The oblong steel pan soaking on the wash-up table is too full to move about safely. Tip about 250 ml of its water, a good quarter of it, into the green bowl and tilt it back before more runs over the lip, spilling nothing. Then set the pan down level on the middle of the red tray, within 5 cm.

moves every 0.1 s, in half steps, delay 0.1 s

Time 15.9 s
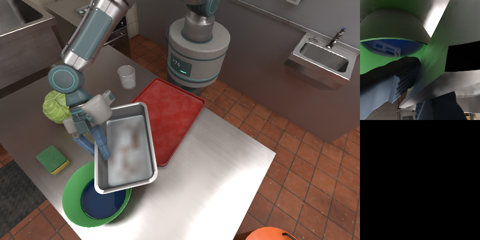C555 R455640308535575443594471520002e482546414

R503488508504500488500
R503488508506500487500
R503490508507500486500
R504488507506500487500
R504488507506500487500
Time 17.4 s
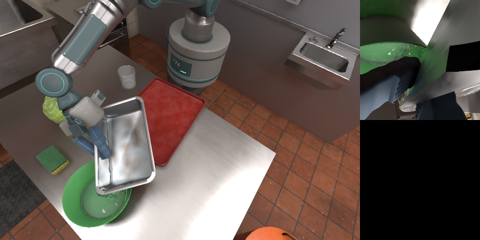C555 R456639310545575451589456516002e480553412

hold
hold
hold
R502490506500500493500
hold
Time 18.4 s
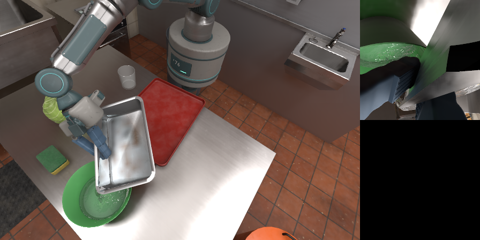C555 R456639310546574452588456516002e479554412

hold
hold
hold
R502488506
hold
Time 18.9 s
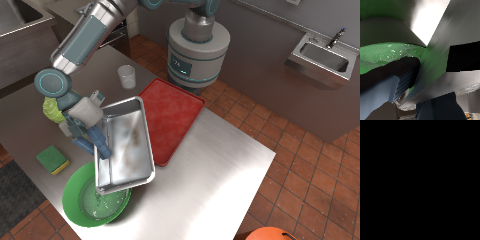C555 R456639310546575452588455515002e479554412

hold
hold
hold
hold
hold
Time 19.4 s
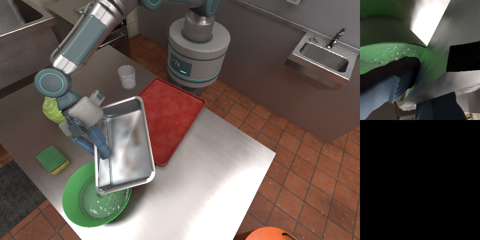C555 R456639310546575452588455515002e479554412

hold
hold
R501490504498500497500
R499492503492500503500
R499492503490500507500
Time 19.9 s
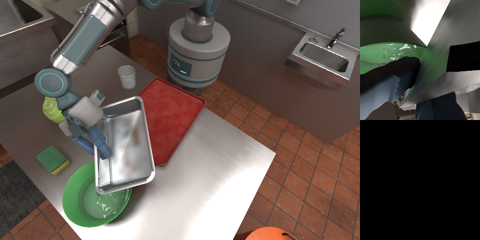C555 R456639309545575451589457516002e480552412

R499492503489500509500
R499490503491500508500
R498492504490500507500
R497490502490500507500
R497492502492500506500
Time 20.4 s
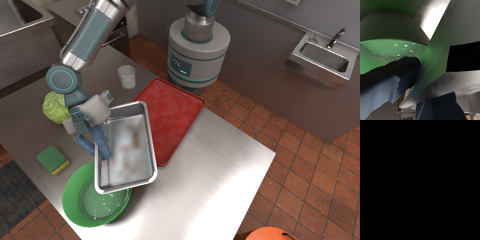C555 R455640309535574443594471519002e482545414

R498490501493500504500
R498490504495500503500
R498490504495500503500
R499490506496500501500
R501490504496500501500
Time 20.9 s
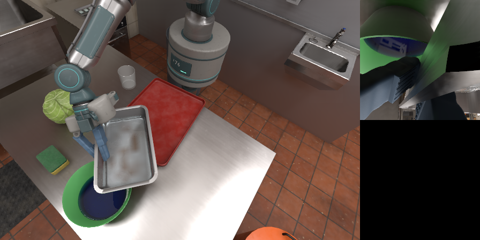C555 R454640308528573437596482521002e484542415

R501490504
R502490503501500497500
hold
hold
R502490506500500493500
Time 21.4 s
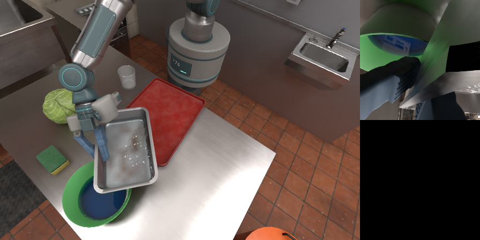C555 R453640307525572436597485521002e484541415

hold
hold
hold
R502490506
hold
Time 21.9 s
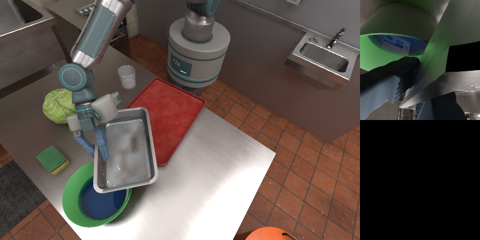C555 R453640308526572435597485521002e484541415

hold
hold
hold
hold
hold
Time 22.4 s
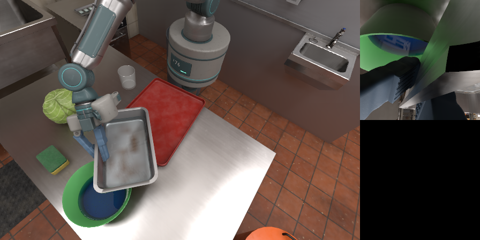C555 R453640308526572435597485521002e484541415

hold
hold
hold
hold
hold
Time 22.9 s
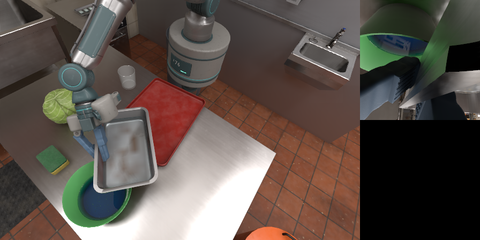C555 R453640308526572435597485521002e484541415

hold
hold
hold
R503490508504500492500
R503490508507500488500
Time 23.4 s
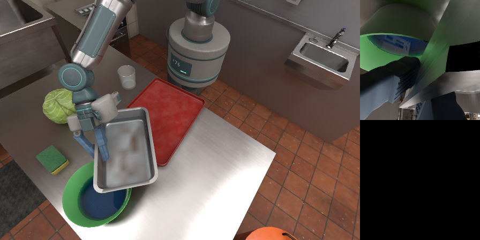C555 R453640308526572435596485521002e484541415

R504490507508500487500
R504490507507500486500
R507490507507500486500
R506490508507500486500
R506490508509500485500
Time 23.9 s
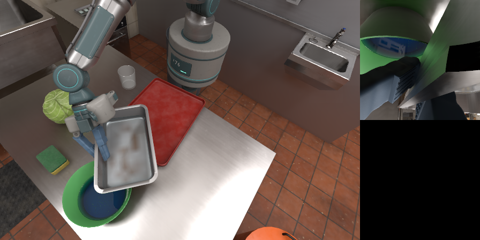C555 R454640308531574440595476520002e483544414

R504490507509500485500
R504488507507500486500
R504488507507500486500
R503488508509500485500
R503490508509500485500
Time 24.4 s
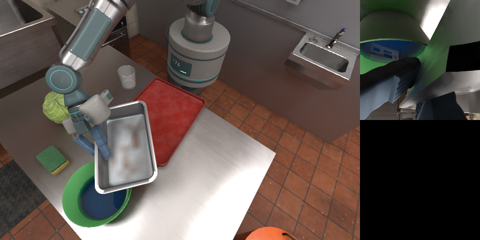C555 R455640309538575447592466519002e481549413

R504490507507500486500
R504490507506500487500
R504488507504500488500
R502488506504502488500
R503490505505500489500
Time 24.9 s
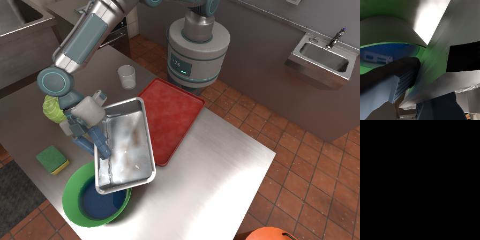C555 R456639310545575451589458516002e480553412

R503490505503500491500
R503488505
R502486506500500493500
R501486504500500493500
R501490504
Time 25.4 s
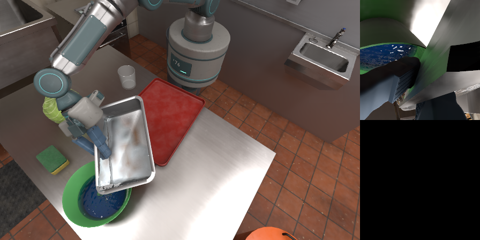C555 R456639310547575453588454515002e479555411

hold
R502490506501500494500
hold
hold
R502490503500500493500
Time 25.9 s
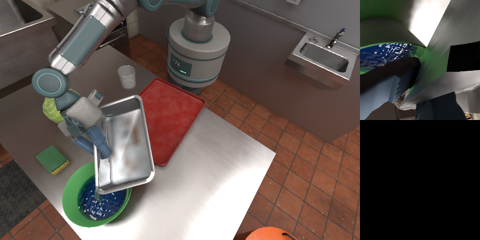C555 R456639310547575454587454514002e479555411

hold
R501492504496500501500
R499496506491500508500
R499494503488500510500
R499492503488500510500
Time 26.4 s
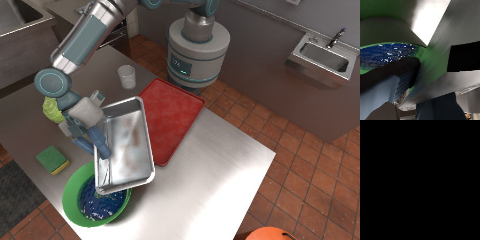C555 R455639309543575451590459516002e481551412

R497492502489500509500
R497490502488500508500
R497490502488500508500
R497492502491500508500
R498490501493498504500
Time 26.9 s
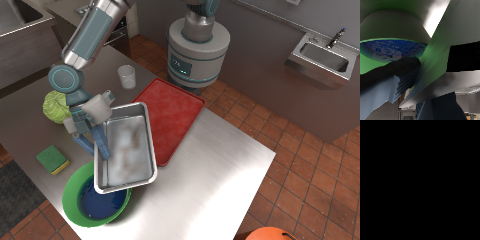C555 R454640309532574442595474520002e483544414

R499492503493498504500
R498492504495500503500
R501490504497500502500
R499488503497500499500
R501492504499500498500
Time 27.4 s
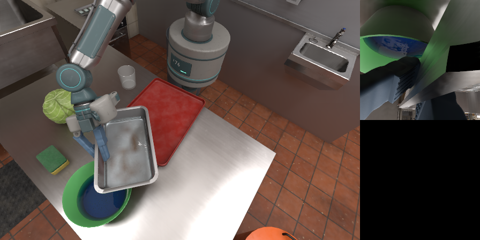C555 R454640308526573437596484522002e484542415

R501492504501500497500
hold
hold
hold
hold
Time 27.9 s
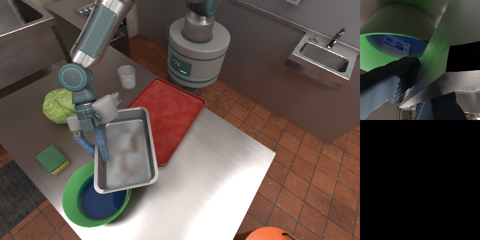C555 R453640307525573437597486522002e485541415

hold
hold
hold
hold
R502492506
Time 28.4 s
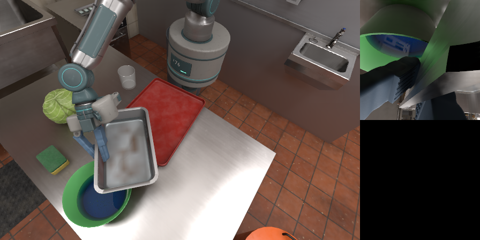C555 R453640307525573437597486522002e485541415

hold
hold
hold
hold
hold
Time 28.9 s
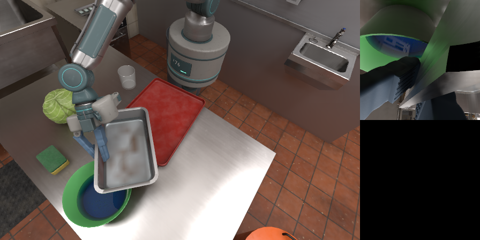C555 R453640308525573437597486522002e485541415

hold
hold
R502490506
R503490508
R505490511501498494500
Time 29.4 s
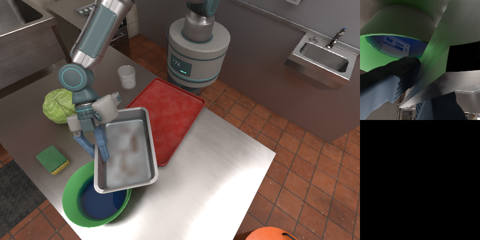C555 R453640308525573437597486522002e485541415

R507492514501494494500
R512492518501492494500
R514492522500492493500
R518490527500488493500
R520490530501486494500
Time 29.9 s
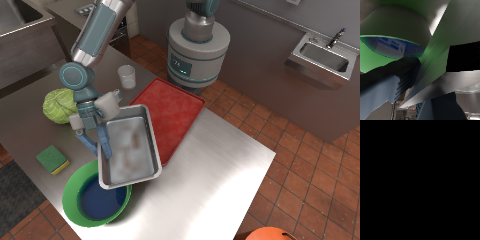C555 R456640311529573438595486528002e484540416

R526490536501484494500
R528490539501482494500
R531490544503478493500
R531492547503478493500
R535492549501478494500
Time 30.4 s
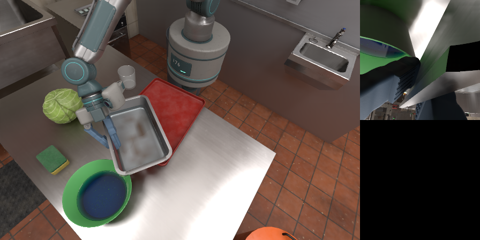C555 R463640320540572444588486545002e484537419

R536492551502476496500
R537492552504476495500
R537492552504476495500
R537492552504476495500
R540494553504476495500
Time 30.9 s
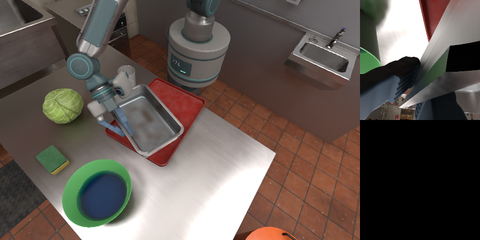C555 R472640333552572454576487564002e485532422

R540500553504476495500
R537506552504476495500
R535516549506478494500
R533526546507482496500
R529536541505484497500
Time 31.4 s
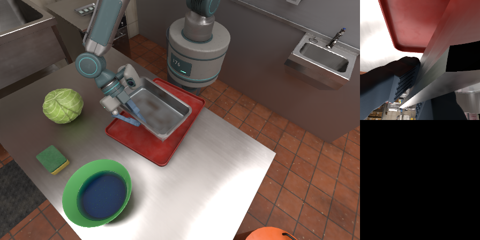C555 R481644346561571466560486579002e485532422

R524542537505484497500
R521546532505486497500
R518544527505490497500
R513540520505494497500
R509534518506496498500
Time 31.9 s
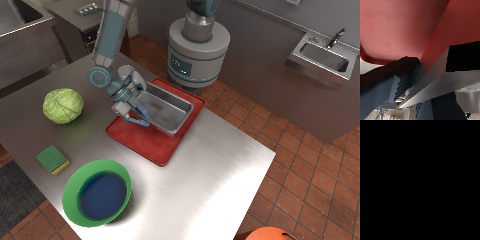C555 R487658353565571473550487586002e482539418

R506528513506496498500
R504520509
R502512506
R501504504
R499500503506500498500
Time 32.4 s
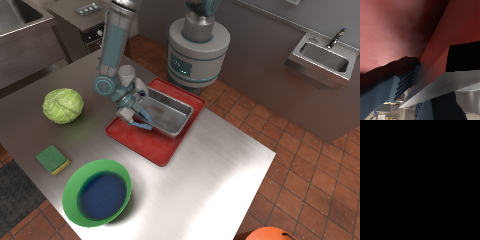C555 R488666355565572475548486587002e481543416

R501498504
hold
hold
R502500503502500499540
R503498505
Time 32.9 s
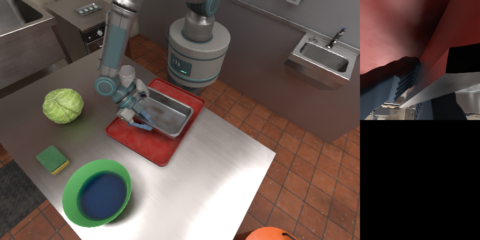C555 R488666355564573476548487587002e482543416

R504494507
R504488507
R502474506
R501460504
R496442505
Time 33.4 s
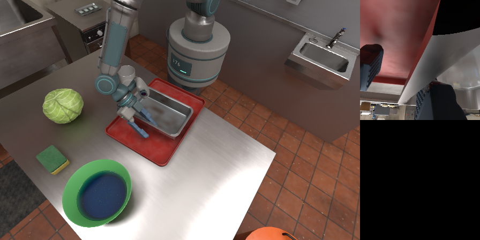C555 R489663356564573476548486586046e483539418

R493428504
R491418504
R488416503
R485422503
R487432502
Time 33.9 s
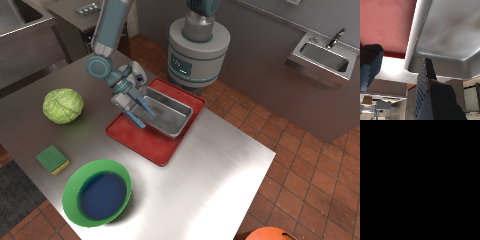C555 R486643357564573476548486586046e486527425

R489450502
R492468503
R497484502
hold
hold
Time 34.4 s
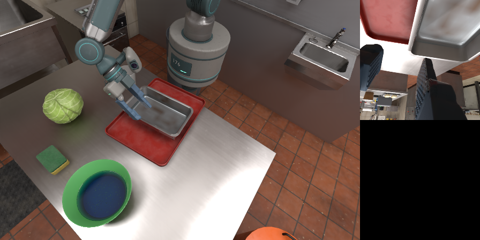C555 R483634357564573476548485586046e487524428

hold
hold
hold
R500498500
hold
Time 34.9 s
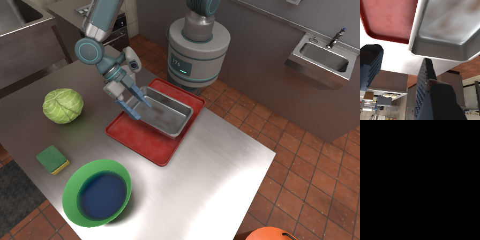C555 R483634357565573476548485586046e487524427

hold
hold
hold
hold
hold
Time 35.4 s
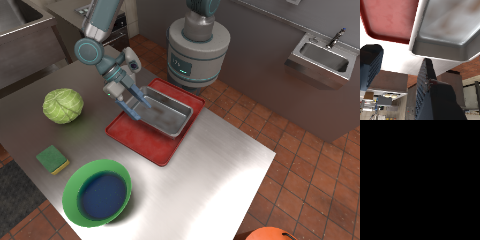C555 R483634357565573476548485586046e487524427

hold
hold
hold
hold
hold
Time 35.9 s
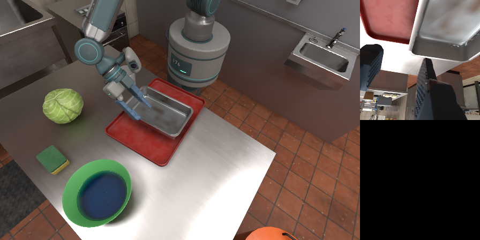C555 R483634357565573476548485586046e487524427

hold
hold
hold
hold
hold
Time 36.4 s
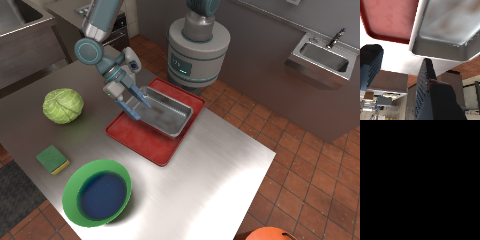C555 R483634357565573476548485586046e487524427

done
